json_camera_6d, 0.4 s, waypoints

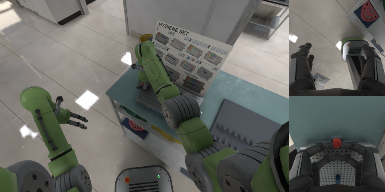R 11 -54 809, 2 56 83, 53 -71 46, 14, tips 19 -14 131, 18 16 130, -18 6 131, -18 -5 131. L -367 145 678, 0 54 84, 100 -8 5, 126, tips 18 74 147, 18 -74 147, -18 -74 147, -18 74 147. Base. Head -6 57. Camera 1553, 0 -54 -84
{"right": {"position": [0.011, -0.054, 0.809], "rotation": [-0.848, -0.429, 0.312, 0.530, -0.710, 0.463], "gripper": 0.014, "thumb": [0.019, -0.014, 0.131], "index": [0.018, 0.016, 0.130], "middle": [-0.018, 0.006, 0.131], "ring": [-0.018, -0.005, 0.131]}, "left": {"position": [-0.367, 0.145, 0.678], "rotation": [-0.098, -0.838, 0.537, 0.995, -0.082, 0.053], "gripper": 0.126, "thumb": [0.018, 0.074, 0.147], "index": [0.018, -0.074, 0.147], "middle": [-0.018, -0.074, 0.147], "ring": [-0.018, 0.074, 0.147]}, "base": [0.000, 0.000, 0.000], "head": [-0.099, 1.000]}

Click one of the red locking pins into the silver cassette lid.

{"right": {"position": [0.012, -0.052, 0.810], "rotation": [-0.848, -0.426, 0.315, 0.530, -0.709, 0.466], "gripper": 0.023, "thumb": [0.019, -0.020, 0.131], "index": [0.018, 0.021, 0.130], "middle": [-0.018, 0.012, 0.130], "ring": [-0.018, -0.010, 0.131]}, "left": {"position": [-0.367, 0.144, 0.678], "rotation": [-0.098, -0.838, 0.537, 0.995, -0.082, 0.054], "gripper": 0.126, "thumb": [0.018, 0.074, 0.147], "index": [0.018, -0.074, 0.147], "middle": [-0.018, -0.074, 0.147], "ring": [-0.018, 0.074, 0.147]}, "base": [0.000, 0.000, 0.000], "head": [-0.098, 1.000]}
